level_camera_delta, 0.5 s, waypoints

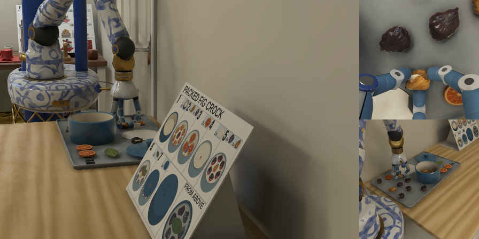R -177 518 1921, 0 100 1, 64 -1 77, 26, tips 0 -21 146, 18 10 146, -18 11 146. Base. Camera 1341, 0 25 97, 100 -1 0

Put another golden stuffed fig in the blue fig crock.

R499442499500501500485t500504499i496497498m504498498 B500500500
